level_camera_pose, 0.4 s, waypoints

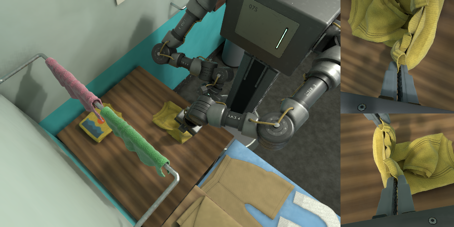R 114 977 525, -48 79 -39, -73 -12 67, 4. L 34 982 428, -26 96 14, 74 29 -61, 4. Base. Camera 1882, -2 89 46, 100 2 0
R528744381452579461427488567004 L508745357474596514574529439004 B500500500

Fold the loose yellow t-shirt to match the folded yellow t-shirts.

R526744383452579462427488567000 L506745359472595514573531439000
